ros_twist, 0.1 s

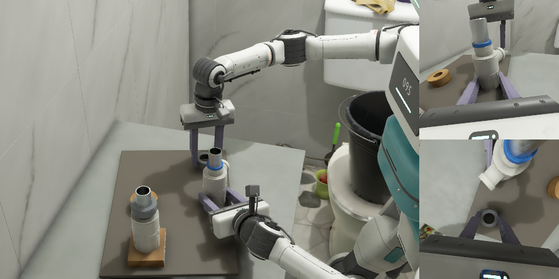R 565 -137 38, 2 0 -100, 96 29 2, 50. L 541 -9 27, 39 -87 -31, -91 -41 0, 54. Base. Camera 558 913 852, 0 -81 -58, -100 -1 2

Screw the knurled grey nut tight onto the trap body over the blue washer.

right_twist: {linear: {x: 0.001, y: 0.008, z: 0.166}, angular: {x: -0.01, y: -0.09, z: 0.65}}
right_gripper: {position: 0.042}
left_twist: {linear: {x: 0.000, y: 0.000, z: 0.000}, angular: {x: 0.00, y: 0.00, z: 0.00}}
left_gripper: {position: 0.044}
cmd_vel: {linear: {x: 0.000, y: 0.000}, angular: {z: 0.00}}
